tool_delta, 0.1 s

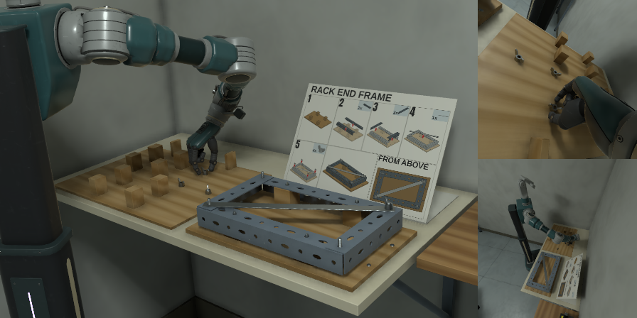R -148 620 1644, 0 100 -1, -86 0 -51, 14, tips 15 26 124, 15 67 126, 6 44 75, -10 40 66, -21 39 59. Base. Camera 633, -3 34 94, 100 7 0

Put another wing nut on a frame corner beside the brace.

R500500500500500500493t500505500i500494500m500500500r500500500l499500500 B500500500
